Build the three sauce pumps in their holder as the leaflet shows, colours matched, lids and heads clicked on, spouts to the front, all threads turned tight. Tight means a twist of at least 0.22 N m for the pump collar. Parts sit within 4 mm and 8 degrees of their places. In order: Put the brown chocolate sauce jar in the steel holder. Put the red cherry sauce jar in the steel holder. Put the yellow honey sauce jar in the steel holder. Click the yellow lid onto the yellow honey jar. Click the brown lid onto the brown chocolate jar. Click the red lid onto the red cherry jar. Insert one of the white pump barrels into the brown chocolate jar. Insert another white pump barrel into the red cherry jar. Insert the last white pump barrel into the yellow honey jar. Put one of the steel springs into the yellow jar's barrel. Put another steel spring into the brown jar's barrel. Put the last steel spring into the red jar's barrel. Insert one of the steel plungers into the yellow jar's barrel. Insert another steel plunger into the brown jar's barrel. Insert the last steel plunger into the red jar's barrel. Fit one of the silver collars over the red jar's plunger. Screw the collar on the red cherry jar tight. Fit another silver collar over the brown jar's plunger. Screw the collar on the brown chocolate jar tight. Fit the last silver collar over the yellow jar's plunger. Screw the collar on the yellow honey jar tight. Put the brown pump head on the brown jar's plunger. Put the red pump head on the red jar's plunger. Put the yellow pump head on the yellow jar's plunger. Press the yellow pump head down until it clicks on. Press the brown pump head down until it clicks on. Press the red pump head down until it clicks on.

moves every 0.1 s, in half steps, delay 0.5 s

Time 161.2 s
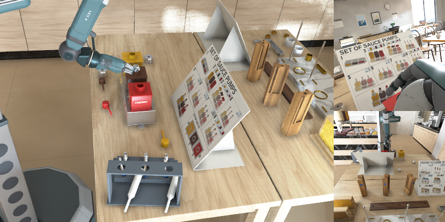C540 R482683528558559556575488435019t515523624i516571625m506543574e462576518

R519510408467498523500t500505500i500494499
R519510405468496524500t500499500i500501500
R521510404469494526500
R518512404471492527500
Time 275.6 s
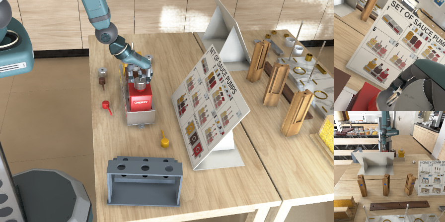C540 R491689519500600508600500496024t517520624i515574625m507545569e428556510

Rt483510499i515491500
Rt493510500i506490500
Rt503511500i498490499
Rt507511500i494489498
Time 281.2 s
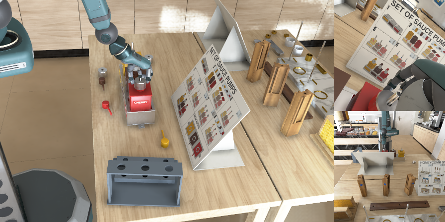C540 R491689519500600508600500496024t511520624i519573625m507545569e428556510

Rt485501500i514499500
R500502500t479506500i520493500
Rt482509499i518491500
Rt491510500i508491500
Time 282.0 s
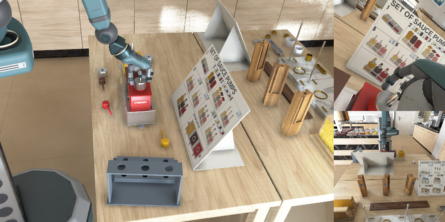C540 R491689519500600508600500496026t499519625i531574626m507545569e428556510

Rt510505500i494495498
Rt511505499i492496498
Rt513505499i491497498
Rt514506499i490496499
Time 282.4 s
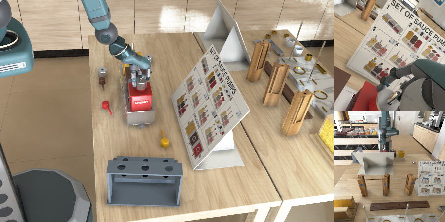C540 R491689519500600508600500496012t494528624i534565625m507545569e428556510

Rt514507499i490495499
Rt513508498i491493498
Rt511510498i493492499
Rt506501499i495501500
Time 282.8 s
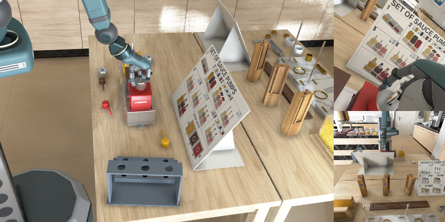C540 R491689519500600508600500496018t499524624i529568625m507545569e428556510

Rt504498500i498503500
Rt502496500i499504500
Rt498497500i503503500
Rt489499500i511501500
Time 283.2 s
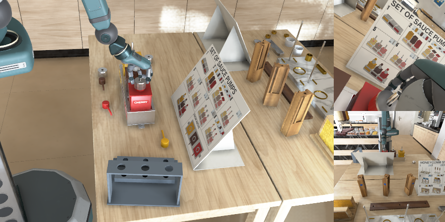C540 R491689519501600508600500496024t512520625i517573625m507545569e428556510

Rt481504500i518496500
Rt480509500i519492500
Rt487510499i512491499
Rt497511500i502490499
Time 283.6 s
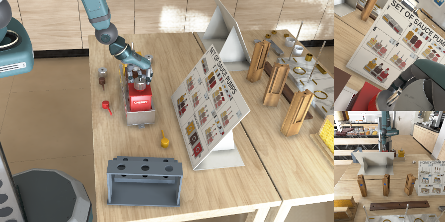C540 R491689519500600508600500496029t517517625i514577626m507545569e428556510

Rt505511500i496490499
Rt508511500i494490499
Rt509507501i495494499
Rt509506500i494495498
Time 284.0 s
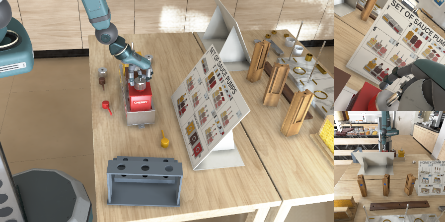C540 R491689519500600508600500496022t496521625i534572626m507545569e428556510

Rt511505500i493496498
Rt512505499i492497498
Rt514505499i491496499
Rt514506498i490495498
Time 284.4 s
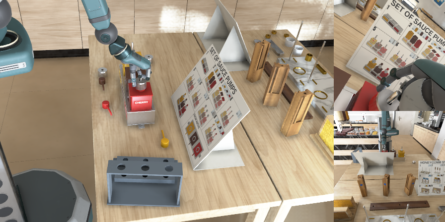C540 R491689519500600508600500496012t495528624i534565625m507545569e428556510

Rt513508498i490494498
Rt511509498i491493498
Rt508510498
Rt503499499i497502500
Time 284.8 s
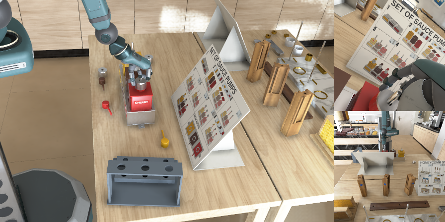C540 R491689519500600508600500496019t501523625i528569625m507545569e428556510

Rt501495499i499505500
Rt498495500
Rt492497500i507502500
Rt483502500i515498500
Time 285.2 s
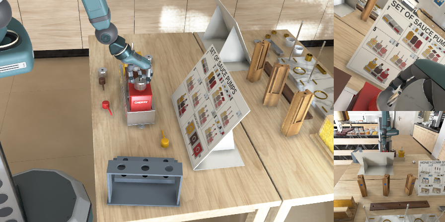C540 R491689519501600508600500496024t515520625i516573625m506545569e428556510

Rt479508500i520493500
Rt483510500i515491500
Rt493510500i507491500
Rt502511500i498490499
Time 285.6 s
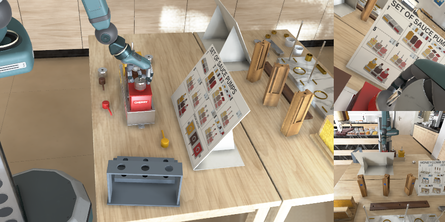C540 R491689519500600508600500496031t515516624i516578625m506545569e428556510

Rt507512500i494489498
Rt509508501i495493499
Rt509506501i495494499
Rt510505500i493495499
